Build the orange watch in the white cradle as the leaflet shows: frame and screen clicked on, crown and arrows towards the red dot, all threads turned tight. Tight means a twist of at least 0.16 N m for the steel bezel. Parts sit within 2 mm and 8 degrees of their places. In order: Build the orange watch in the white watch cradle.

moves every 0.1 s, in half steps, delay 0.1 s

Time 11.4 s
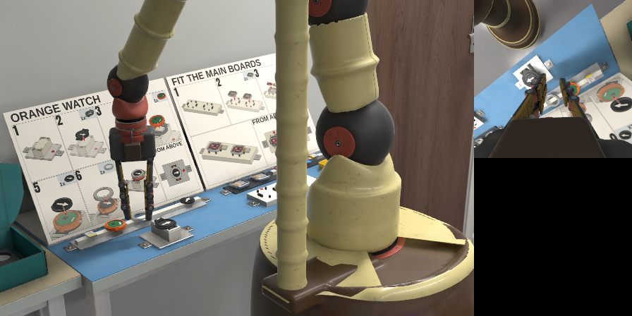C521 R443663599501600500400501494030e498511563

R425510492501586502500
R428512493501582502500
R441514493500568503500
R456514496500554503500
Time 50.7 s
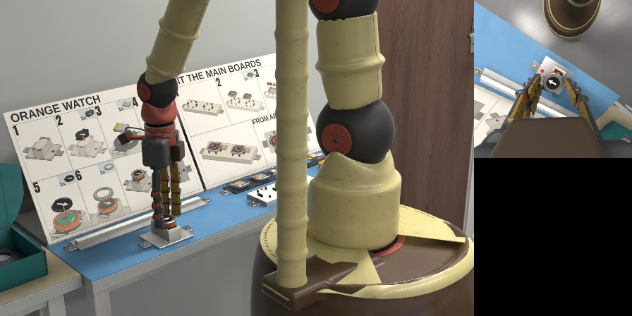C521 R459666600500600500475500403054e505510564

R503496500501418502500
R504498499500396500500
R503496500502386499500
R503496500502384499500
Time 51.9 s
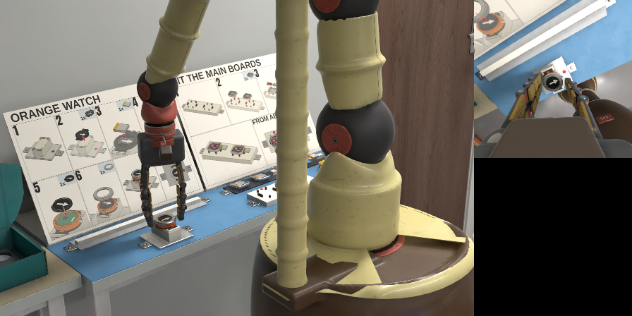C521 R459666600500600500593500537054e506509564

R503496500500384500500
R503496500501382502500
R504496499501382502500
R504498499500384500500
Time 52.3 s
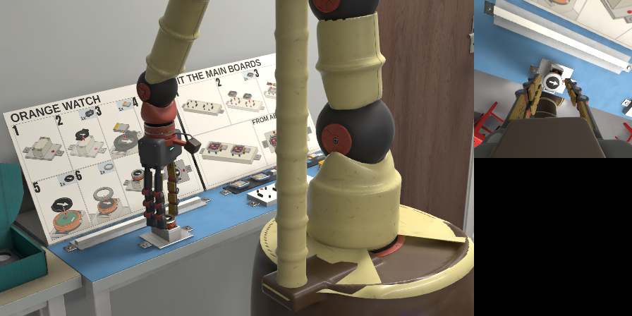C521 R459666600500600500534500594054e506509564

R503496500502384499500
R500498500502388499500
R502496499500404500500
R502498499500428500484
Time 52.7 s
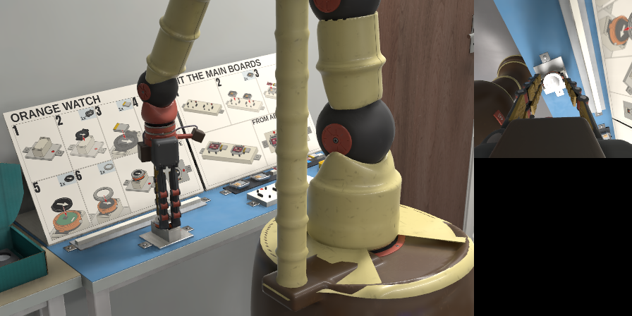C521 R459666600500600500454500589054e506509564

R503496500501460502500
hold
hold
R503498500500500500500
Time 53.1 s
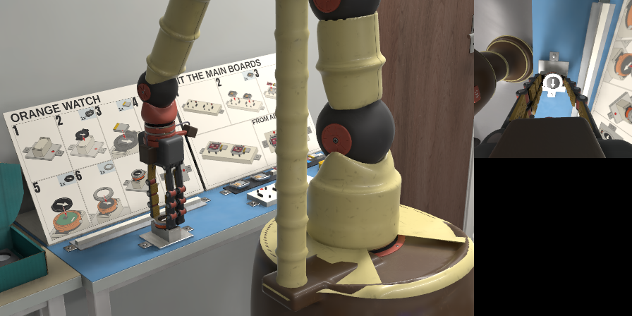C521 R459666600500600500427500568049e506509564

hold
hold
R502498499500500500492
hold
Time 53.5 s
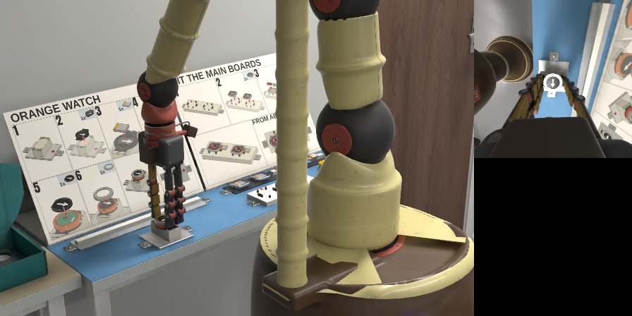C521 R459666600500600500427500568045e506509564

hold
R504498499
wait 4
R503498500500524500500
R503498500500552500500
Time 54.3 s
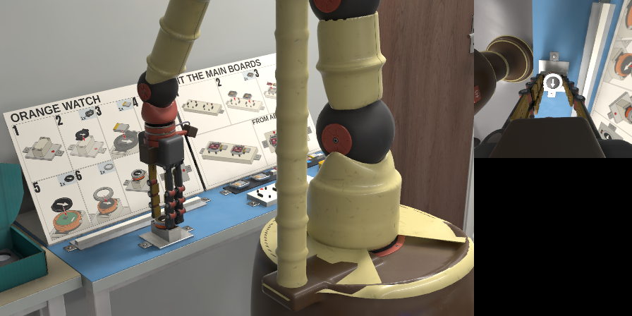C521 R459666600500600500428500569045e506509564

R502498499500580500500
R502498499498598501500
R503498500498608501500
R503498500498610501500
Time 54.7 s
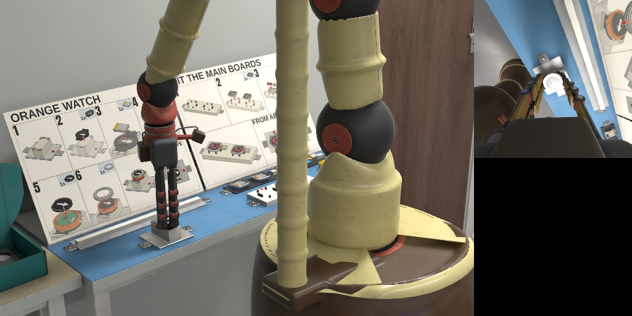C521 R459666600500600500479500598045e506509564

R502498499500610500500
R502498499500610500500
R502498499498612501500
R503498500500612503500
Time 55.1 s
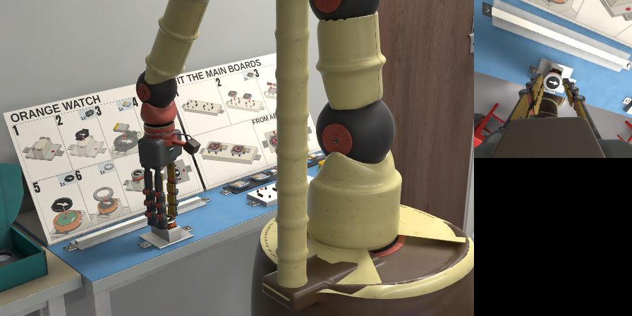C521 R459666600501600500555499583045e506509564

R503498500500610503500
R502500499498610501500
R502500499498610501500
R503500500498610501500
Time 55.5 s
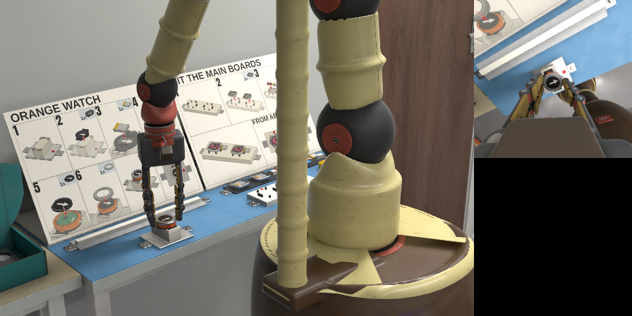C521 R459666600501600500598500519045e506510564

R503498500501610502500
R503498500501610502500
R502500499501610502500
R503500500500610503500
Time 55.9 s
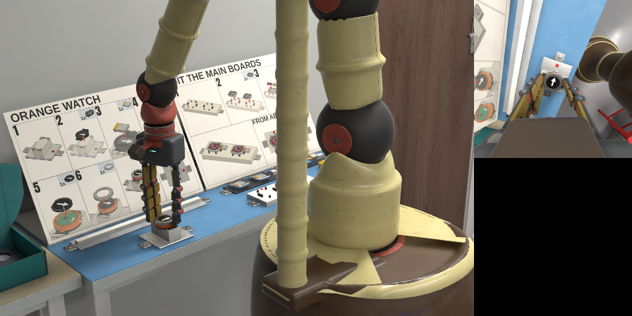C521 R459666600500600500583500444045e506510564

R503500500498600501500
R503498500500588500500
R504498499501572502500
R504498499501558502500
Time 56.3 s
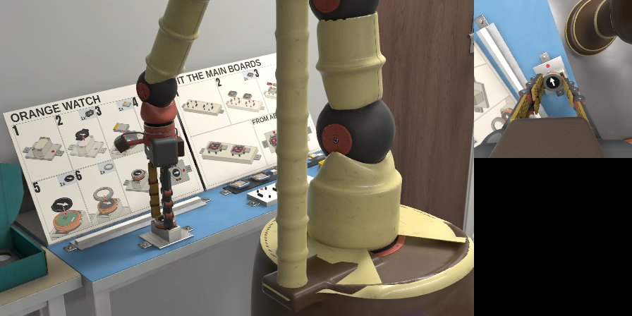C521 R459666600501600500528499404045e505510564

R504498499501544502500
R503500500500534500500
R503500500500526500500
R503498500500518500500
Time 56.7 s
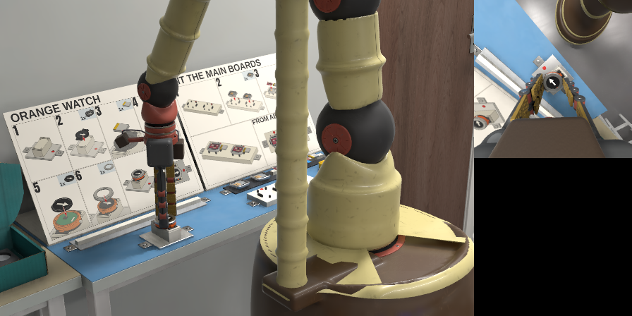C521 R459666600500600500499500400045e506509564

R503498500500510500500
hold
R504498499500504500500
hold
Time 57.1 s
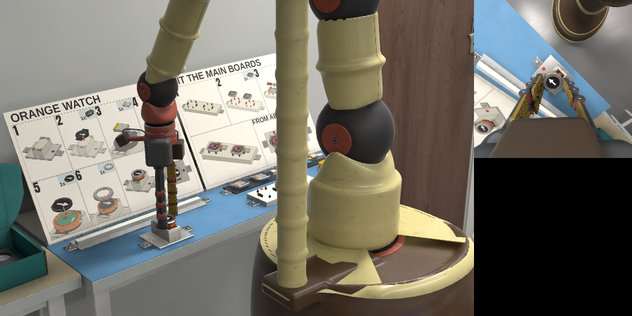C521 R459666600500600500493500400045e506510564

hold
hold
R504498499500504500500
hold
hold
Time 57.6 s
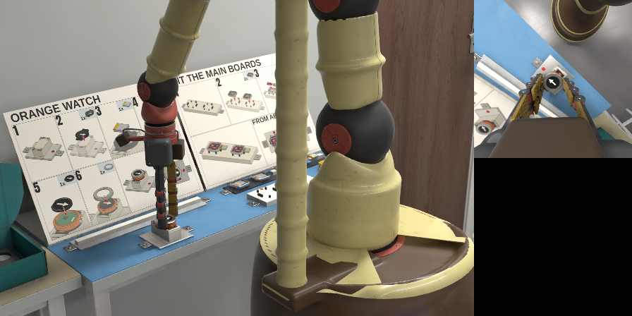C521 R459666600500600499492499400045e506509564

R503498500502502499510
R503498500502500499508
hold
hold
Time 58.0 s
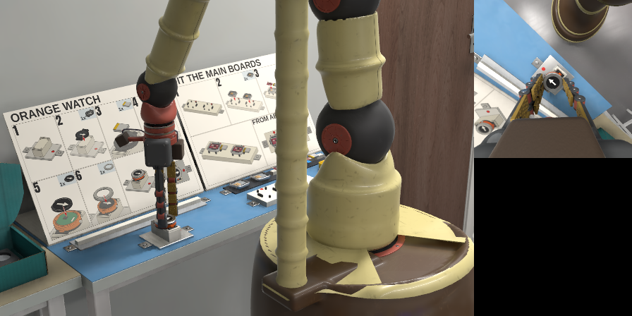C521 R459666600500600500492500400045e506510564

hold
R502498499501502502500
R502496499
R503486498
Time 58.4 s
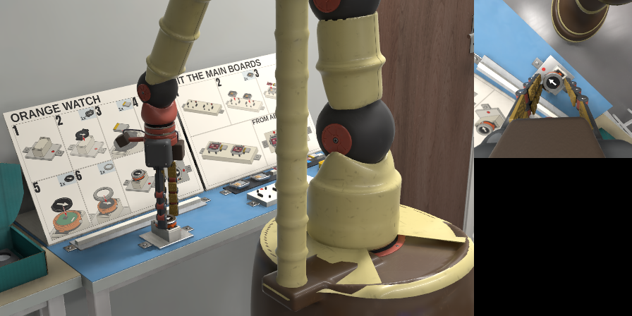C521 R459666600500600500491500400053e506510564

R503476500500500500527
R506464498
R512454493
R524442481
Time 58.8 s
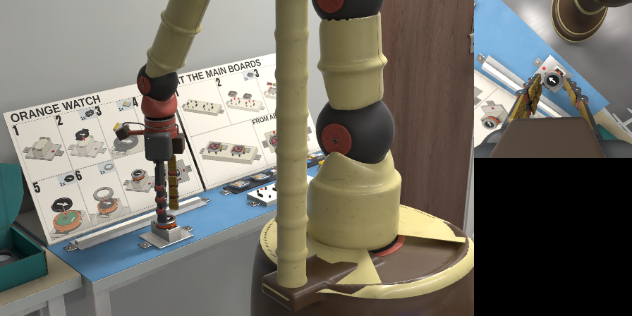C521 R459661600500600500491500400053e508507562

R535434473
R538438470
R536448474
R525464483
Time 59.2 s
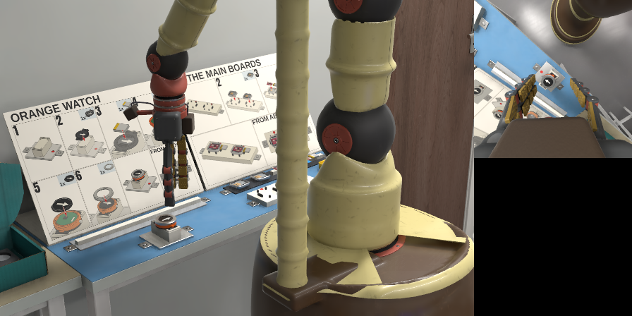C521 R466649595499600501491501400080e518500554

R512474493
R506486498
hold
hold
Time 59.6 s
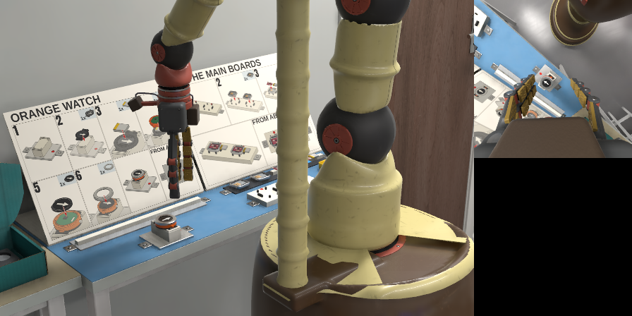C521 R468645593500600500491500400080e523497550

hold
hold
hold
hold
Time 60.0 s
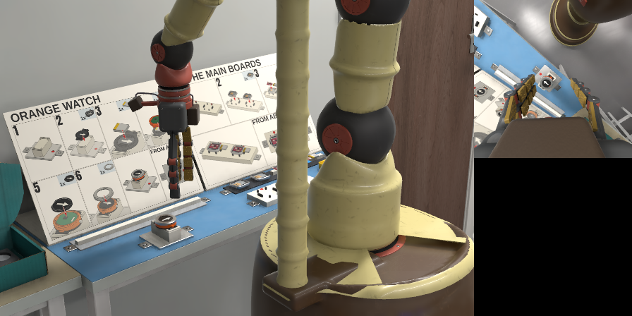C521 R468645593500600500491500400080e523497550

hold
hold
hold
hold
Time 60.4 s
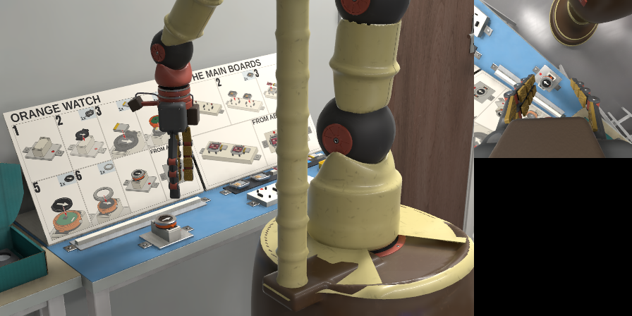C521 R468645593500600500491500400080e523497550

done
